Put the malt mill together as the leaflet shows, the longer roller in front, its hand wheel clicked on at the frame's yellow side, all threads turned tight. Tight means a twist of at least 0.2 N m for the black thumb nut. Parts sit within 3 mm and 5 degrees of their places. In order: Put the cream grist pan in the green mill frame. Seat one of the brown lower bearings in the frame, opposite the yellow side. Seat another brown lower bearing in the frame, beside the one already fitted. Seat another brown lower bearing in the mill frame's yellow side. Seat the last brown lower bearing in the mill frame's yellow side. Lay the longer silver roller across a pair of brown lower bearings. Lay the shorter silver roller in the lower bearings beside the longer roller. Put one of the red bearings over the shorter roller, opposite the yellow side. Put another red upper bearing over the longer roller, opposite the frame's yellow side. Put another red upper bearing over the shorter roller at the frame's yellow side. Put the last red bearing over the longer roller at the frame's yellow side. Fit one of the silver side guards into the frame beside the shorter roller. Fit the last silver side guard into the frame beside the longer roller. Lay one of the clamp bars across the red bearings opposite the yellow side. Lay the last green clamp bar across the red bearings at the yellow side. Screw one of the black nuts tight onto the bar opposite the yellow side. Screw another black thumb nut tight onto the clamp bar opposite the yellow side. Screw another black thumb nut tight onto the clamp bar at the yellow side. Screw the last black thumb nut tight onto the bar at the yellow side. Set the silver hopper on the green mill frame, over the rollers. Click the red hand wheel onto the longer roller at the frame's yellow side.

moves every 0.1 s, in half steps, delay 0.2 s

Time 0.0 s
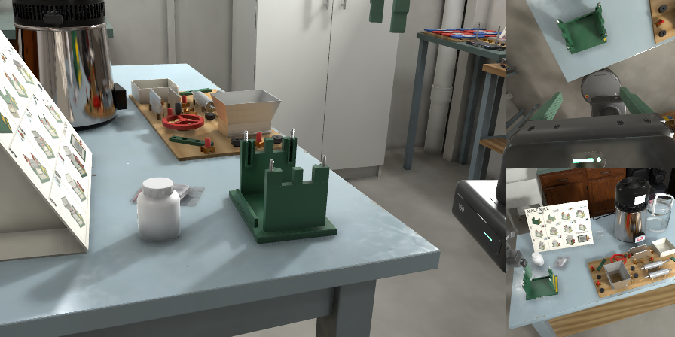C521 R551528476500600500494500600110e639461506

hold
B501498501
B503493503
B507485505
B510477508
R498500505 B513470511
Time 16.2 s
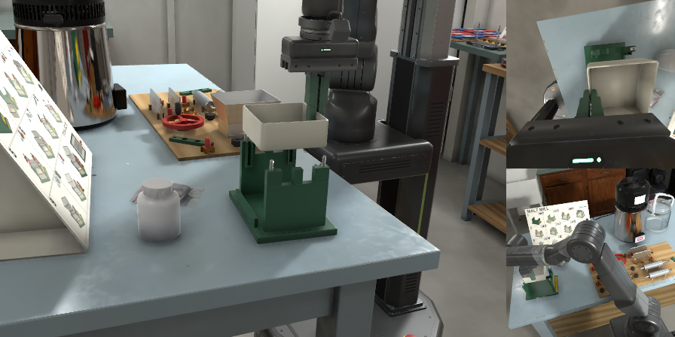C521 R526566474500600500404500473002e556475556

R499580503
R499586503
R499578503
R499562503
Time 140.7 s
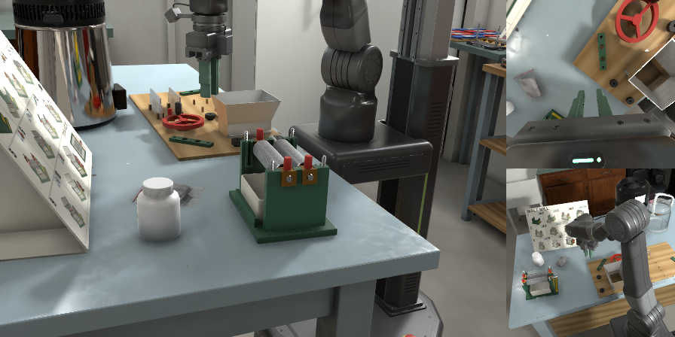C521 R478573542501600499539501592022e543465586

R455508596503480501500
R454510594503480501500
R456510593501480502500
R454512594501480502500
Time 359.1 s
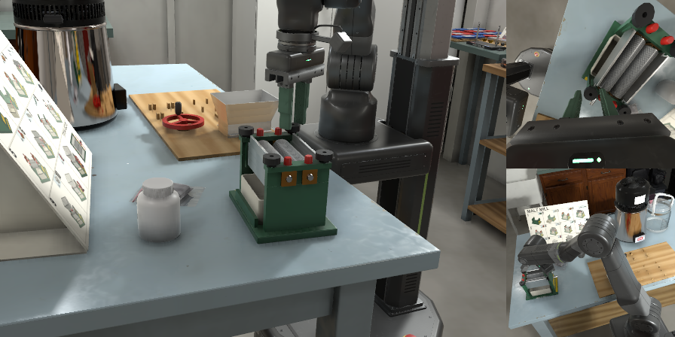C521 R519573491500600500447500415034e553471565

R499500503500382500500
R499500503500382500466
R501498502500382500500
R501498502500390500500
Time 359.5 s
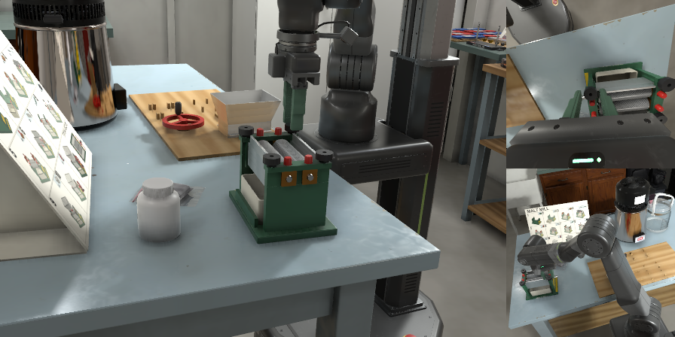C521 R519573491500600500533500406034e553471565

R501498502500430500500
hold
R501498502500496500500
hold
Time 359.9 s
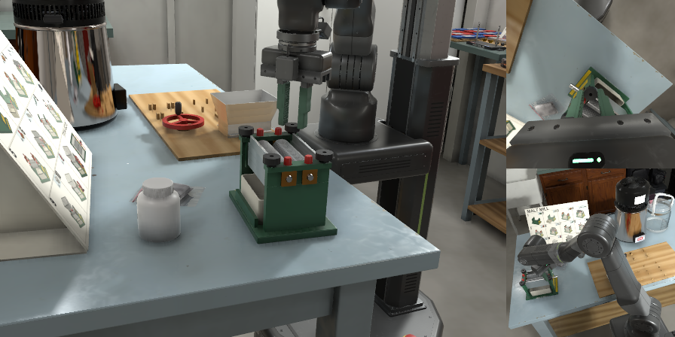C521 R519573491499600500588500453026e553471565

hold
hold
R501498502500546500500
R501498502499592498500
R501498502497608499500
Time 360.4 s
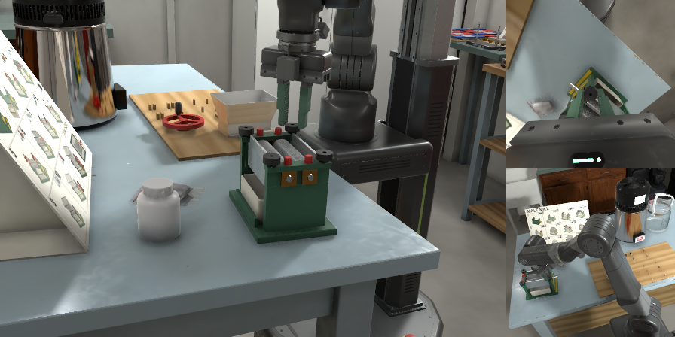C521 R519573491500600500587500451026e553471565

R501498502498608501500
R501498502500608500500
R501498502499608498500
R501498502499608498500
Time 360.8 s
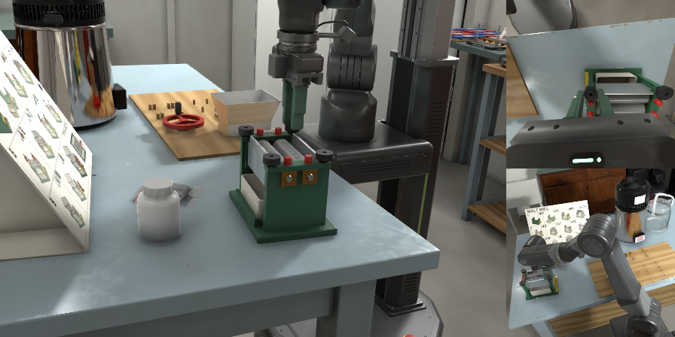C521 R519573491499600500525500403026e554471565

R501498502498608501500
R501498502498608501500
R501498502498608501500
R501498502497610499500
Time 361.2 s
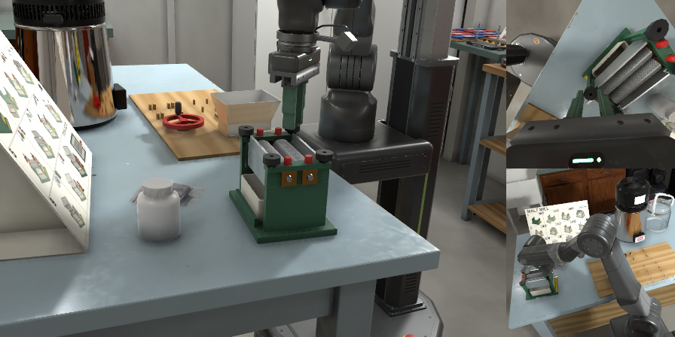C521 R519573491500600500447500415026e553471565

R501498502498610501500
R501498502498608501500
R501498502498608501500
R501498502498608501500
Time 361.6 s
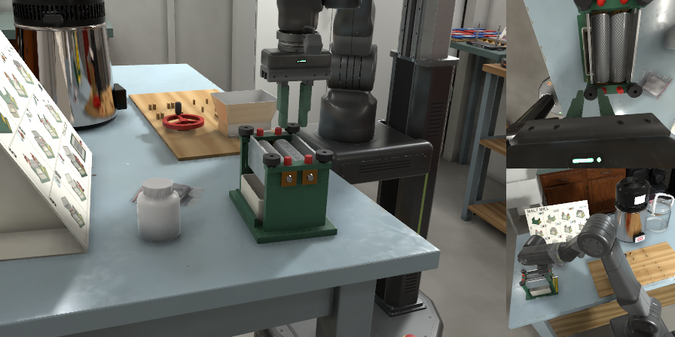C521 R519573491500600500402500481026e553471565

R501498502500608500500
R501498502500608500500
R501498502500610500500
R501498502500610500500
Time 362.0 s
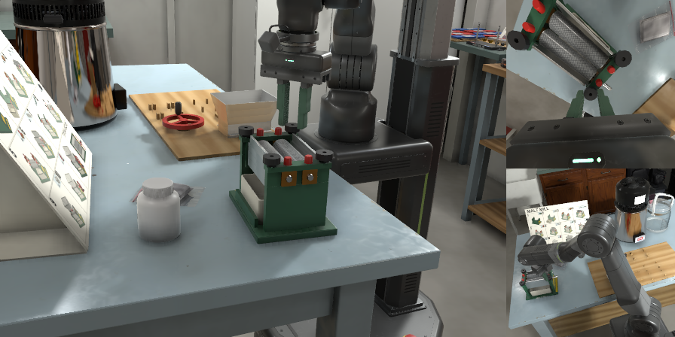C521 R519573491500600500419500558026e553471565

R501498502500608500500
R501498502498608501500
R501498502498606501500
R501498502500582500500
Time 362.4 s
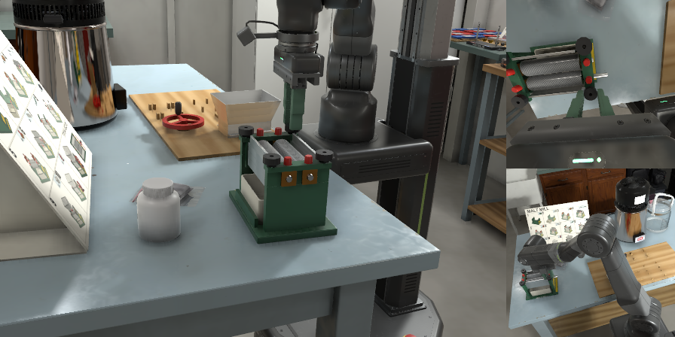C521 R519573491500600500486500599026e553471565

R499498503500478500500
hold
hold
hold
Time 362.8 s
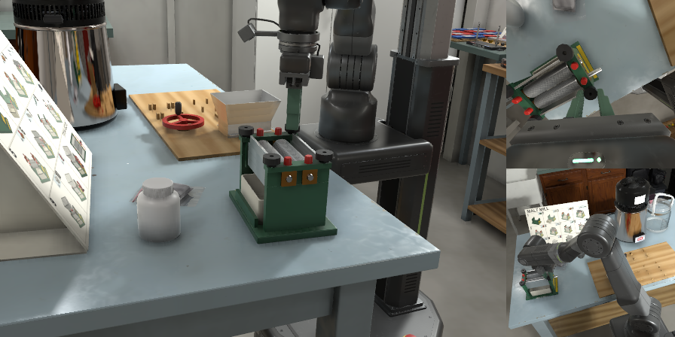C521 R519573491500600500508500600025e554471565

hold
R499498503500512500500
R499498503500526500500
R499498503500534500500
R499498503500536500500
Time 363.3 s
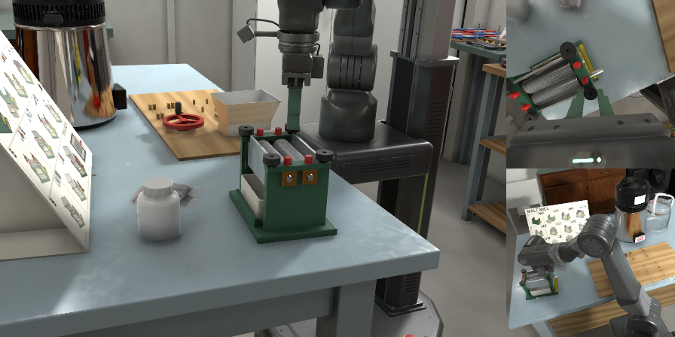C521 R519573491500600500509500600025e554471565

R499498503500536500500
R501498502500536500500
R501498502500536500500
R501498502498534501500
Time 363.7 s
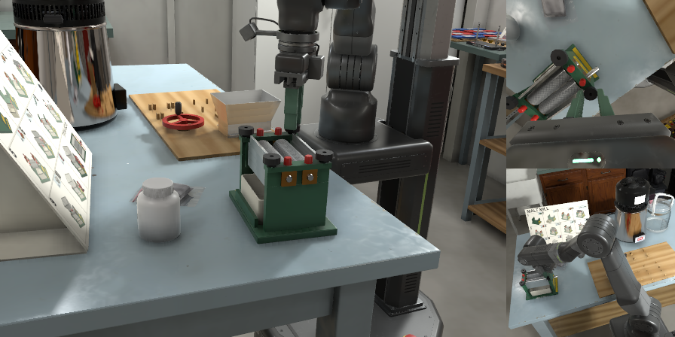C521 R519573491500600500532500595025e553471565

R499498503498522501500
R499498503500510500500
hold
hold
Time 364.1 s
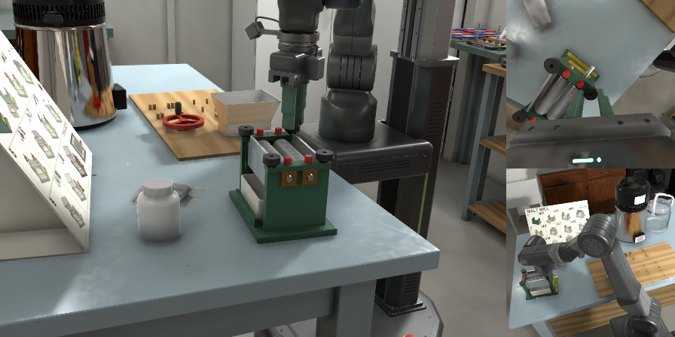C521 R519573491499600500550501586026e554471565

R501498502500518500500
R501498502500530500500
R499498503500524500500
hold
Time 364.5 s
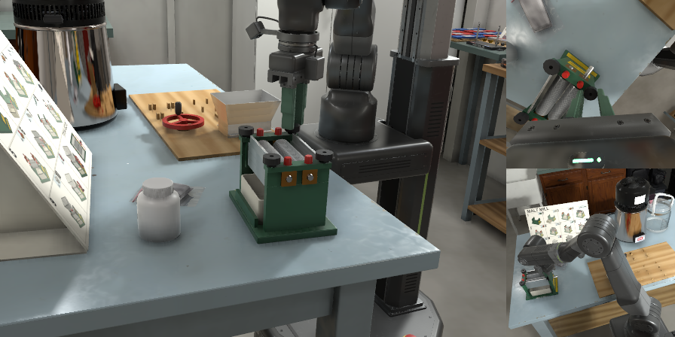C521 R519573491500600500555500583026e553471565

hold
R501498502498516501500
R501498502498530501500
R501498502500522500500
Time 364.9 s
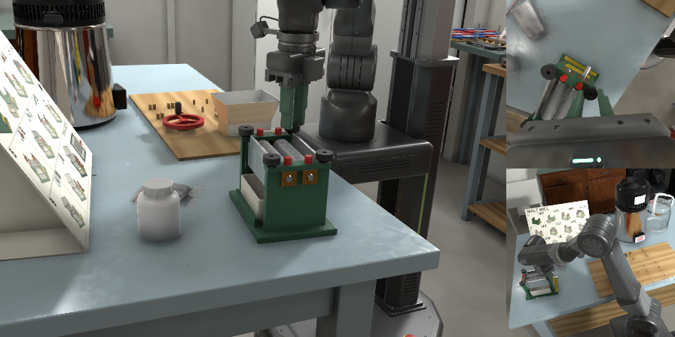C521 R519573491500600500563500578026e553471565

R499498503500508500500
hold
hold
R499498503500518500500
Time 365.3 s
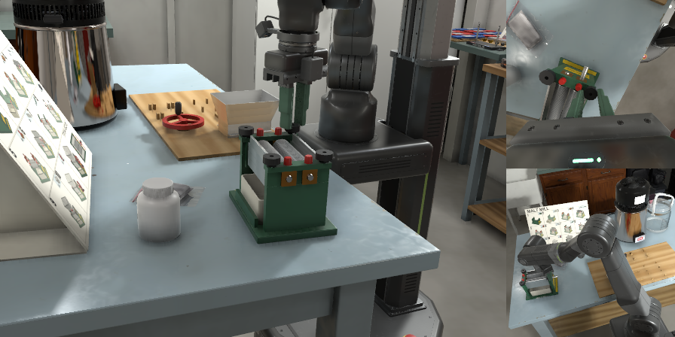C521 R519573491499600500573500568025e554471565

R499498503500530500500
R501498502500524500500
hold
R501498502
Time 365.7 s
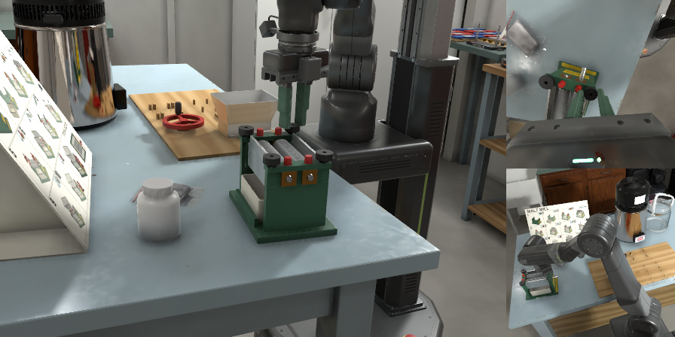C521 R519573491500600500580500559025e553471565

hold
R501498502498504501510
R501498502500504500508
hold
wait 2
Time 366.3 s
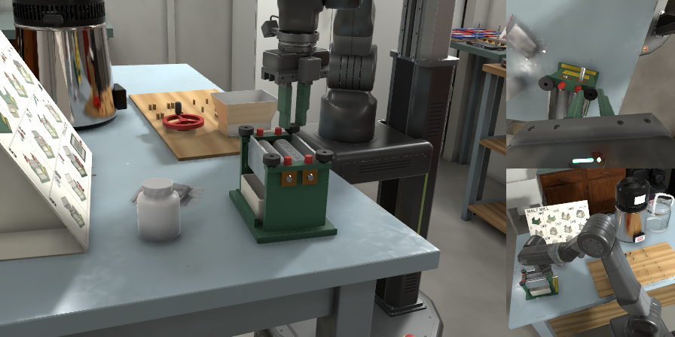C521 R519573491499600500582500558025e553471565

hold
R499496503
R500484504500498500500
R500472512500494500497
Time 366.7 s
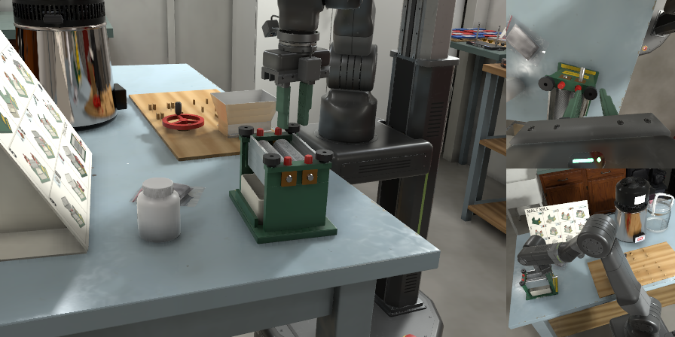C521 R519573491500600500582500557033e554471565

R494472538503484498500
R486478570508472498500
R483488592511460496500
R480496603514452497500
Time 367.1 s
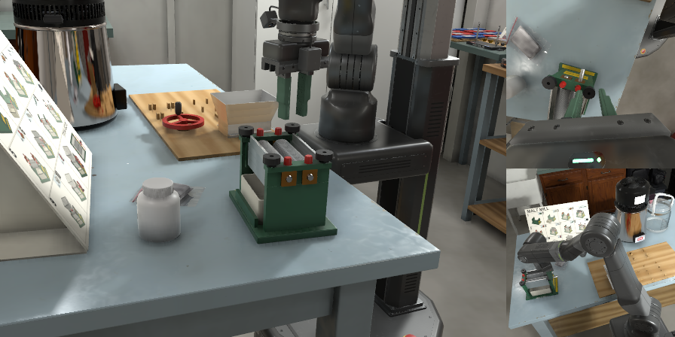C521 R518568494500600501579499561030e554469569

R480500608516448496500
R480500608518446495500
R478502609518444495500
R478502609519442496500
